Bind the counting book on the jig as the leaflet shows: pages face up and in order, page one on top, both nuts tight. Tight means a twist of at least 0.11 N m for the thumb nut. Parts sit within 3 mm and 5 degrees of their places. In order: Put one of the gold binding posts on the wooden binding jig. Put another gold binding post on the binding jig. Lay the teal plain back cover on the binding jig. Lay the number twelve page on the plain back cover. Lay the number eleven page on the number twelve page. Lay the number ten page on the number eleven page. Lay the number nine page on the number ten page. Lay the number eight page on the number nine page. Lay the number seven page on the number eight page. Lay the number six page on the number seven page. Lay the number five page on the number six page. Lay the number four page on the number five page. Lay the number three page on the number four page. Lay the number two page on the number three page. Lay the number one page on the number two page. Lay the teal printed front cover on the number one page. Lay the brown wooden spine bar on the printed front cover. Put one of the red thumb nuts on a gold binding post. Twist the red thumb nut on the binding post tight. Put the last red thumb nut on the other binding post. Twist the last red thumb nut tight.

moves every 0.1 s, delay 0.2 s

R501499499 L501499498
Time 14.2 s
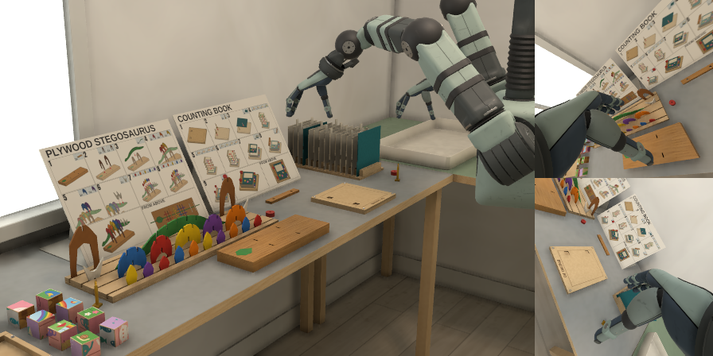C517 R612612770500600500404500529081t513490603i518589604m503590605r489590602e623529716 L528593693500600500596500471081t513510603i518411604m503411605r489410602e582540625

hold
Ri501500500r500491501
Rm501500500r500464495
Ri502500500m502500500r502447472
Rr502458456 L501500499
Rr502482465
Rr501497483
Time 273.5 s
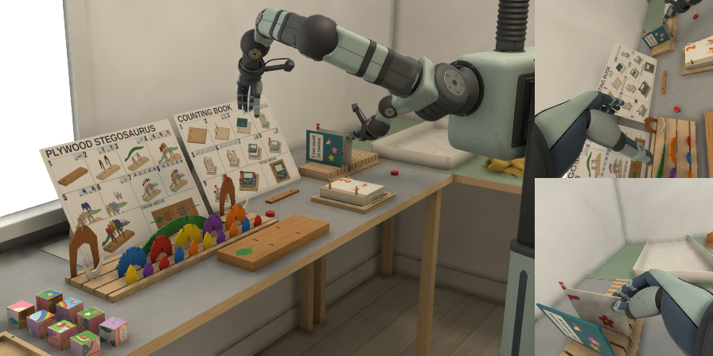C517 R571640825434550556564499577000t512532605i520544606m505544606r492534555e638581750 L491591694500600500521500402081t513510603i518411604m503411605r489410602e526538609

R502496499m499493496
R502492499t502514494i499492497m499492496r500500498
R502486500r500500498
R501481499r500500498
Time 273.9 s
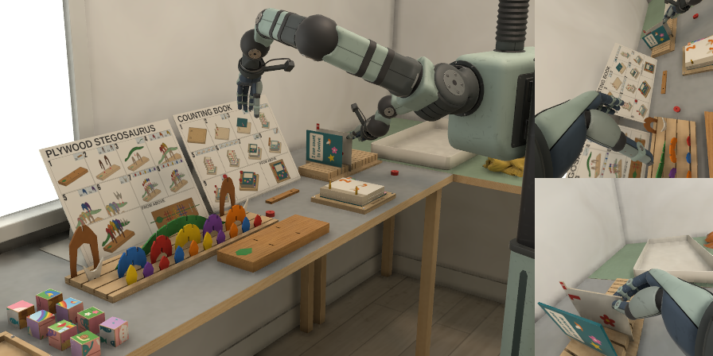C517 R571639825434550556564499577000t513534604i519545605m505544605r492534552e637581750 L491591694500600500521500402081t513510603i518411604m503411605r489410602e526538609

R501476499
R502474500t501515494i498493497r500500498
R502478500
R502483499
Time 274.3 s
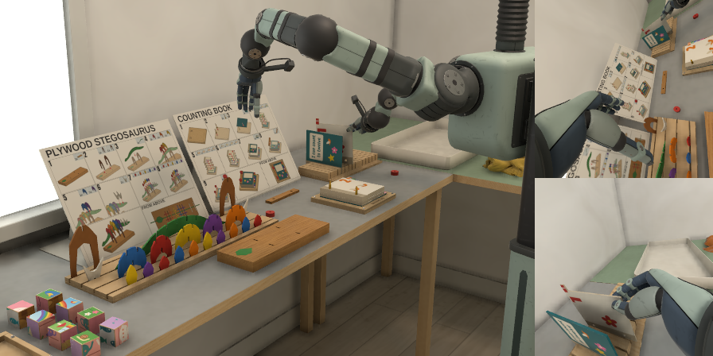C517 R571633824434550556564499577000t513534604i521544605m506544605r492534550e639576752 L491591695500600500521500402081t513510603i518411604m503411605r489410602e526538609

R502490500r500501499
hold
hold
hold
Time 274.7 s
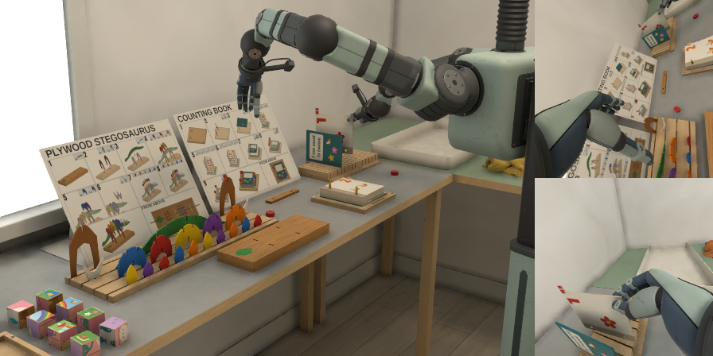C517 R571625825434550556564499577000t513534604i521544605m506544605r492534548e641571753 L491591694500600500521500402081t513510603i518411604m503411605r489410602e526538609

R502486499t502515494r500501499
R502472499
R502459500
R502454499
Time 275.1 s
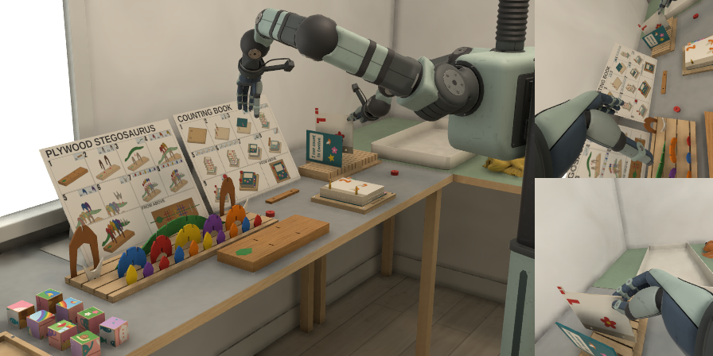C517 R571623825434550556564499577000t513534604i521544605m506544605r492535548e641570754 L491591695500600500521500402081t513510603i518411604m503411605r489410602e526538609

R503455495498499502500
R505463491494498505500
R508483486490498508500
R510501480488497510500
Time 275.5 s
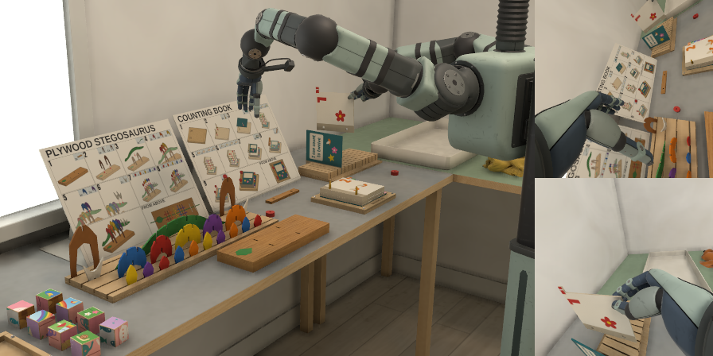C517 R571607824434550556564500577000t513534604i521544605m506544605r492536547e645559755 L491591694500600500521500402081t513510603i518411604m503411605r489410602e526538609

R511511477487497512500
R511514476486497512500
R511515475486497512500
R510516473486497512500
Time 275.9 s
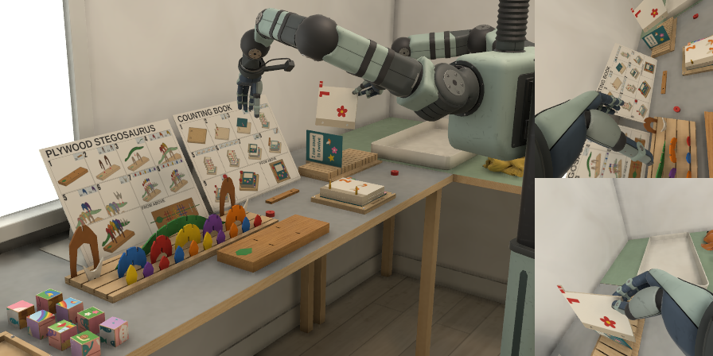C517 R574602815424548544559523577000t513534604i521544605m506544605r492536547e656556759 L491591694500600500521500402081t513510603i518411604m503411605r489410602e526538609

R510517472486498511500
R510518471486498511500
R510520470486498512500e525520505
R510521470486499512500e524519502
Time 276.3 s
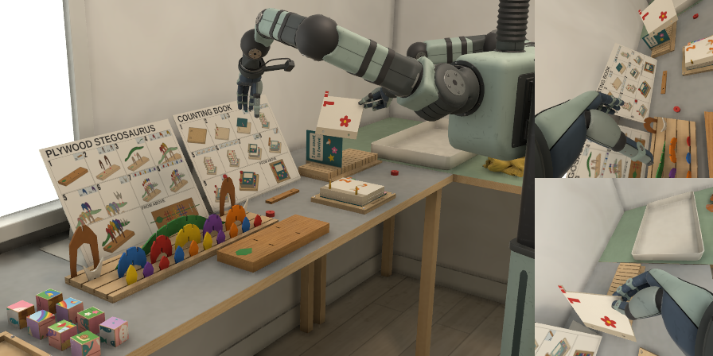C517 R578610804415541532550548572000t513534604i521544605m506544605r492536547e667560762 L491591694500600500521500402081t513510603i518411604m503411605r489410602e526538609

R509521470486499512500e522517502
R509522469486499512500e522519499
R509523468486500511500
R508524468486500511500
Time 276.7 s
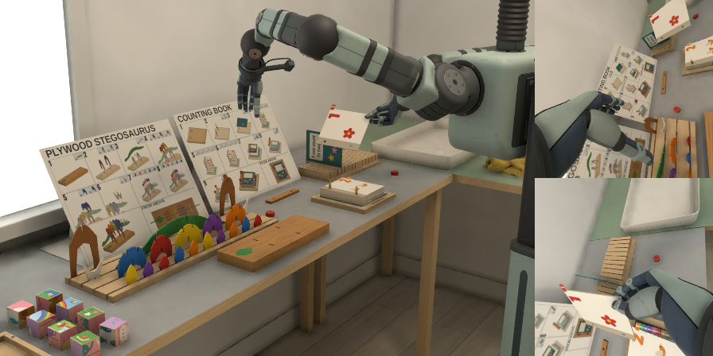C517 R581619790407531522538570560000t513534604i521544605m506544605r492536547e678568763 L491591695500600500521500402081t513510603i518411604m503411605r489410602e526537609

R507524469487500512500
R507526468486499512500
R507526469486499511500
R506525470486500511500
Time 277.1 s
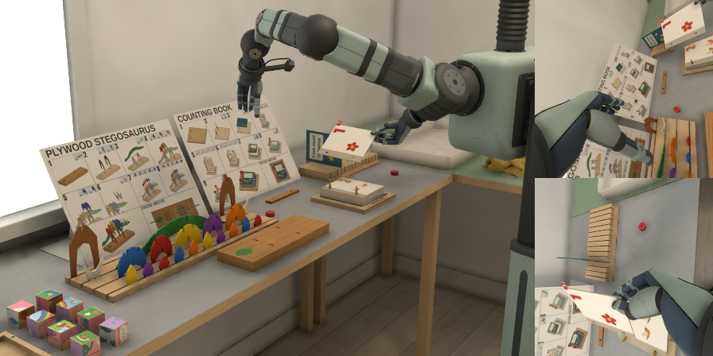C517 R583629776403518517524587544000t513534604i521544605m506544605r492536547e686576762 L491591694500600500521500402081t513510603i518411604m503411605r489410602e526537609

R506524471486501511500
R505522473487500511500
R504519478489500509500
R503513485492500507500
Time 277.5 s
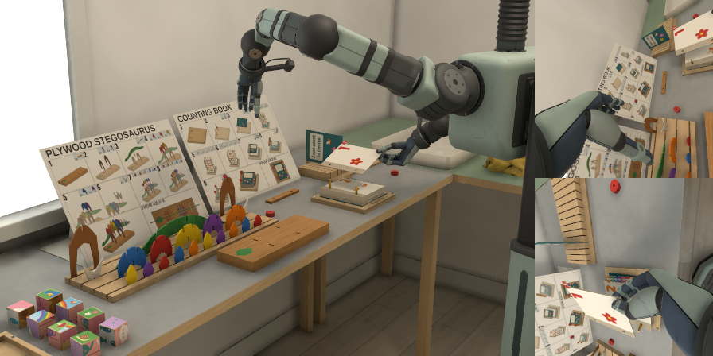C517 R585641763401505515509597524000t513534604i520544605m506544605r492536547e692586759 L491591695500600500521500402081t513510603i518411604m503411605r489410602e526537609

R502507492496500504500
hold
hold
hold
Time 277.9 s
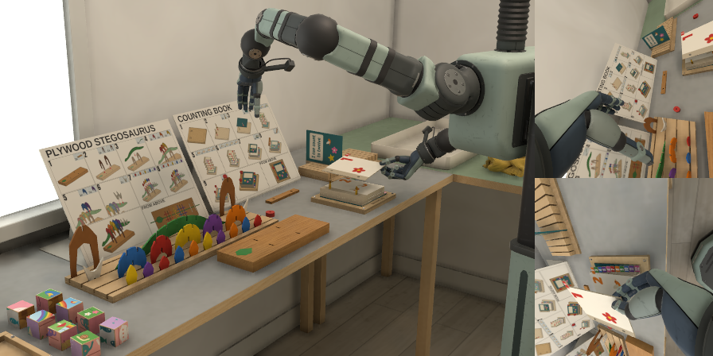C517 R586647756401497515498599512000t513534604i520544605m506544605r492536547e694592757 L491591695500600500521500402081t513510603i518411604m503411605r489410602e526537609

hold
hold
R500499500
hold
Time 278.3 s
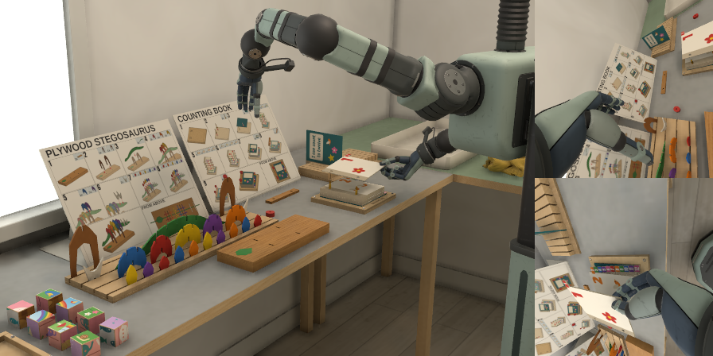C517 R586647756401496515498599512000t513534604i520544605m506544605r492536547e694592757 L491591695500600500521500402081t513510603i518411604m503411605r489410602e526537609

R500499499
hold
hold
R500503499499500499500
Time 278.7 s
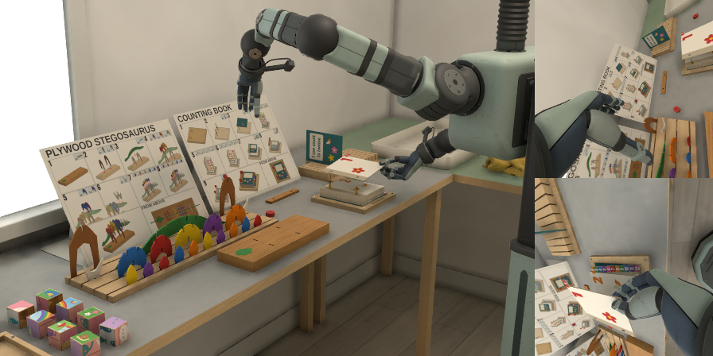C517 R586647756401496515498599512000t513534604i520544605m506544605r492536547e694592757 L491591695500600500521500402081t513510603i518411604m503411605r489410602e526537609

R499507498t503516494m499493497e496505499
R499511499499500499500e496508498
R500514499
R501511500
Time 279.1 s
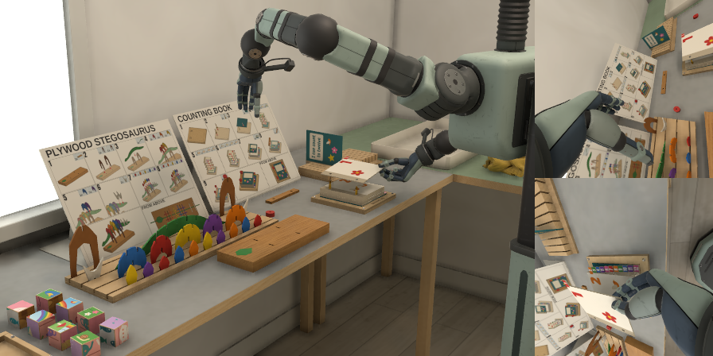C517 R586648755401498515499599511000t513534604i520544605m506544605r492536547e693593757 L491591695500600500521500402081t513510603i518411604m503411605r489410602e526537609

R502507500
R501505499
R501506499
R501507500501500500500
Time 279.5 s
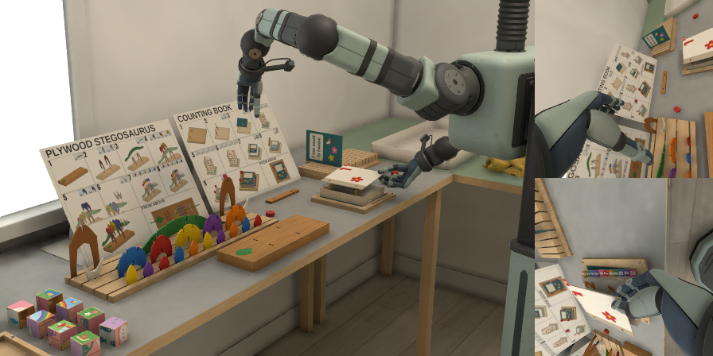C517 R585653756401498515500599511000t513534604i521544605m505544605r492536547e692595756 L491591695500600500521500402081t513510603i518411604m503411605r489410602e526537609

R501507500501500499500
R501505499
hold
hold
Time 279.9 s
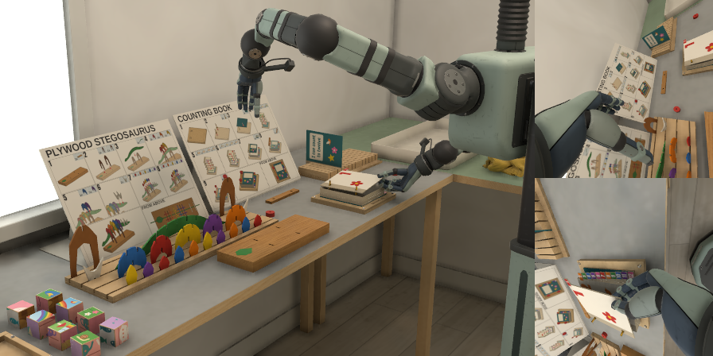C517 R585656755401499515501599512000t513533604i521544605m505543605r492536547e691597756 L491591694500600500521500402081t513510603i518411604m503411605r489410602e526537609

hold
R500498500506499499500t501509497i499497499m500498499
R500495499511499497500t499500500i500499500m500501500
R500494498513499497500t500499500i500501500
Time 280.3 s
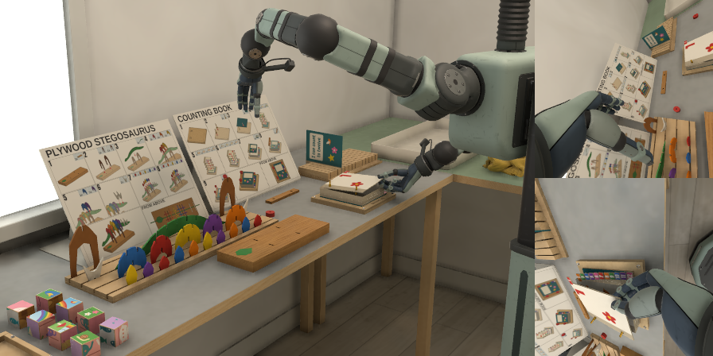C517 R585657755401499515501599512000t513533604i521544605m505543605r492536547e691597755 L491591694500600500521500402081t513510603i518411604m503411605r489410602e526537610

R499494498512499496500
R500496498506501491500t500500499i500501500m500501500
R500497498500504487500t500499500i500501500
R500498498498505484500t500497500i500503500m500503500
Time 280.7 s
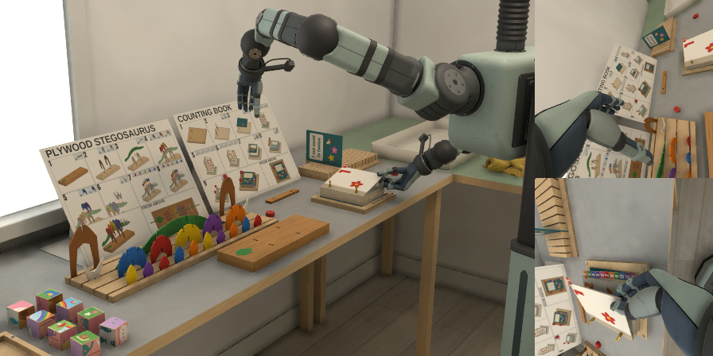C517 R585655755401502513506596529001t513531605i521545605m505544605r492536547e689597756 L491591695500600500521500402081t513510603i518411604m503411605r489410602e526537609

R500499499497505484500t500498500m500502500
R500499500496505484500t500499500
R502501501496505485500
R507503503494504489500i500499500e483498500
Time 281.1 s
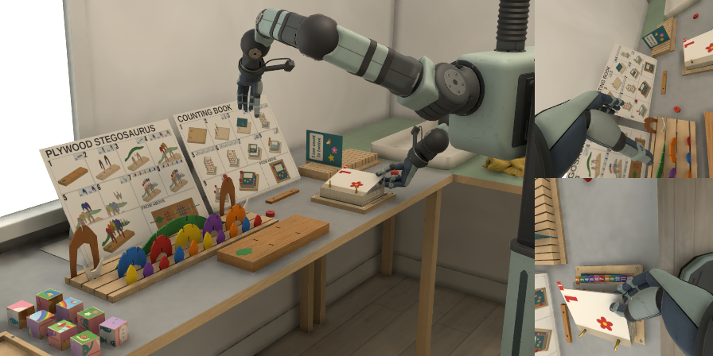C517 R585655755406527520531592525006t513529604i521548605m505547605r492536547e681592759 L491591695500600500521500402081t513510603i518411604m503411605r489410602e526537609

R513505504492503494500
R520507506492502499500
R523505508494500502500
R521497509499499501500r500500501
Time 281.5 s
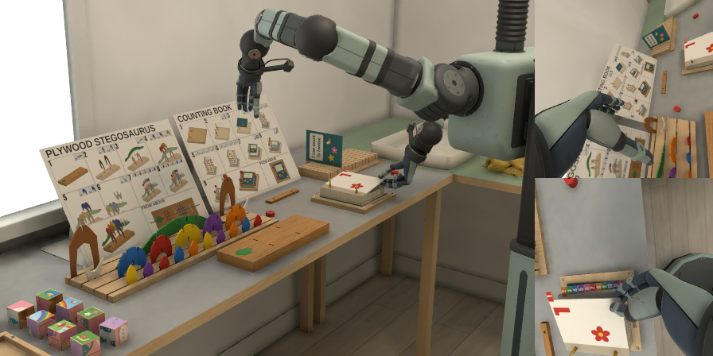C517 R588657756411541522545588514006t513529605i521548605m505547605r492536547e675590759 L491591694500600500521500402081t513510603i518411604m503411605r489410602e526538609

R516488511504499499500i500501500m500501500r500499504
R505485516510498496500i499501500m500502500r500498505
R497486520515497493500t499500500r500498505
R491487523517496491500r500499504
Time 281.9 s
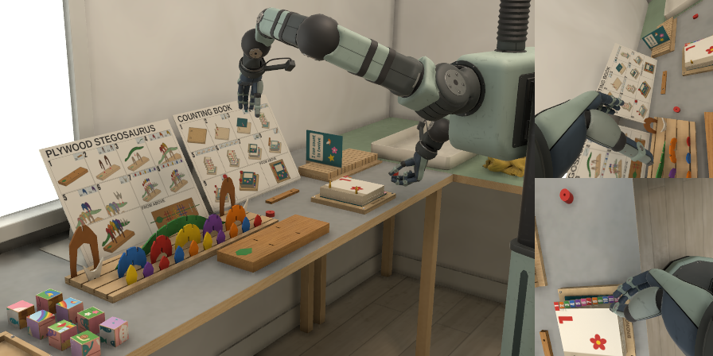C517 R596655761411541521544588515006t513529605i521548605m505548605r492535549e685588760 L491591695500600500521500402081t513510603i518411604m503411605r489410602e526538609

R490487525516496491500r500500503
R489487526516497492500e477494501
R488488526517497492500r500500501
R487488527516496491500
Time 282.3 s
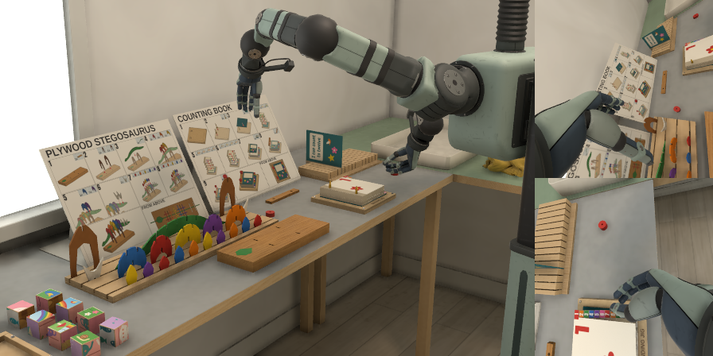C517 R592650772416547527554575538007t512529605i520549605m505549605r492534554e676583761 L491591695500600500521500402081t513510603i518411604m503411605r489410602e526538610

R486488528516497491500
R485489527516497491500
R485490527516497491500
R485490528516497491500
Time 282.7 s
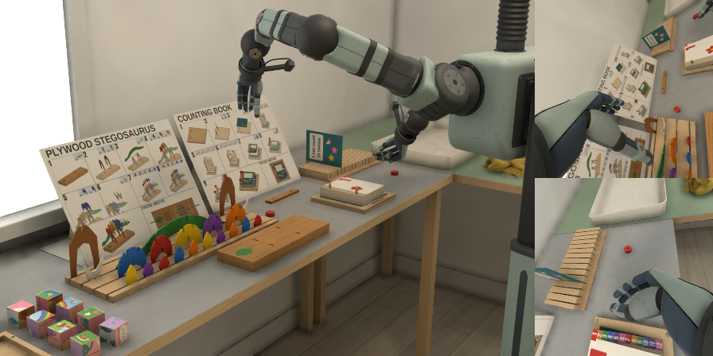C517 R586645784421550534560556557007t512529605i520549605m505549605r492533555e666580761 L491591694500600500521500402081t513510603i518411604m503411605r489410602e526538609

R486491526516498491500
R486492526516498491500
R486494524516498491500
R487496522516498491500
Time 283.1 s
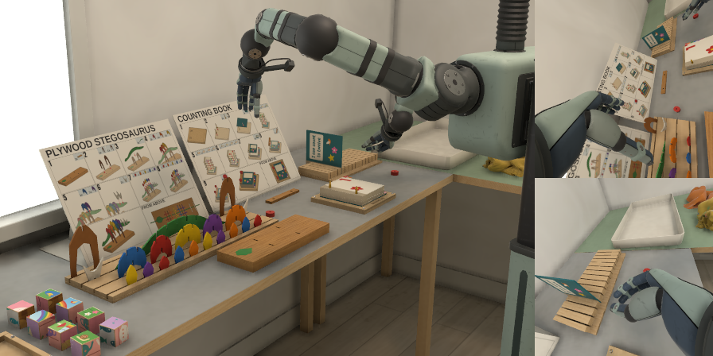C517 R580641796426552542564534569007t512529605i520549605m505549605r492533555e655577759 L491591694500600500521500402081t513510603i518411604m503411605r489410602e526538609

R488497520515499492500
R491498515512499494500
R495498510509500495500
R499498505505500497500
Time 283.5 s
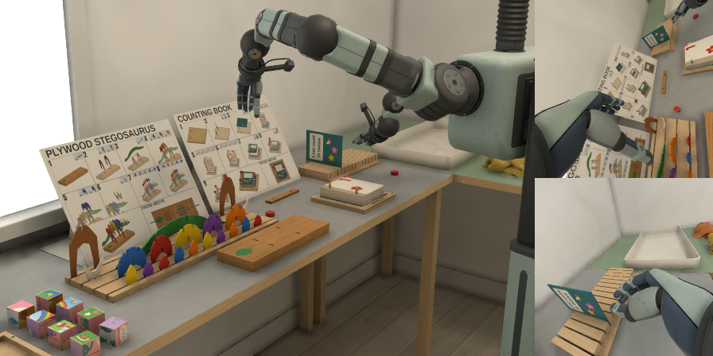C517 R574639807433551554565505576007t512529605i520549605m505549605r492533555e644577755 L491591694500600500521500402081t513510603i518411604m503411605r489410602e526538609

hold
hold
hold
hold
hold
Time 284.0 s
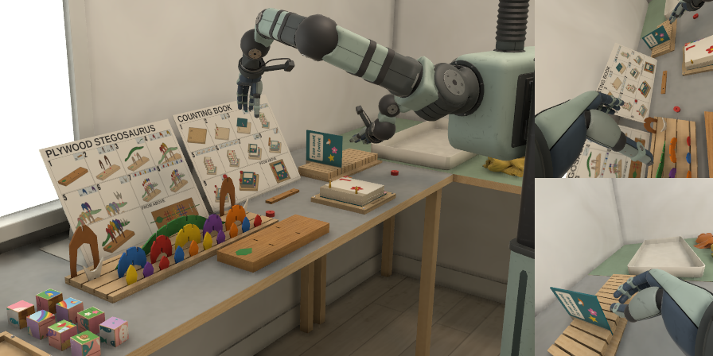C517 R573638809434550557564498577007t512529605i520549605m505549605r492533555e640577752 L491591694500600500521500402081t513510603i518411604m503411605r489410602e526538609

hold
R502500499
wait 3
R497501503
R493503506
R492503506500500501500
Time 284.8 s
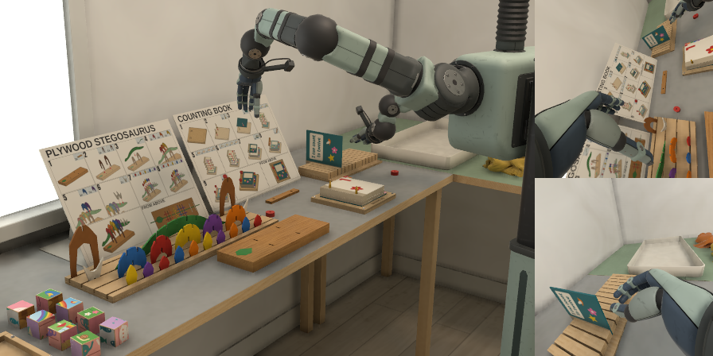C517 R573639809434550556564498577007t512529605i520549605m505549605r492533555e640578752 L491591694500600500521500402081t513510603i518411604m503411605r489410602e526538609

R493502505
R493500506
R492499508
R492499508
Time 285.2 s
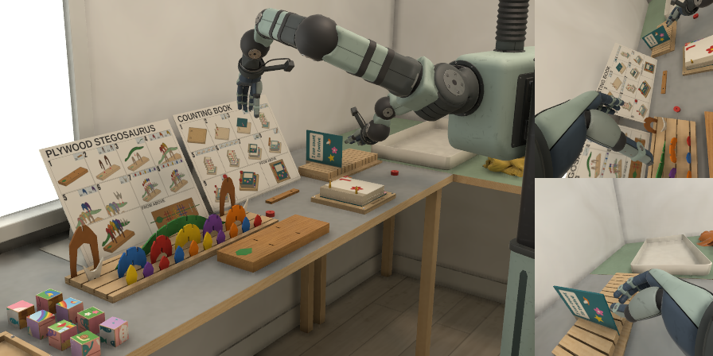C517 R569640812434550557564498577007t512529605i520549605m505549605r492533555e637579750 L491591694500600500521500402081t513510603i518411604m503411605r489410602e526538609

R494500506
R495500504
R496499504500501500500
R496499504
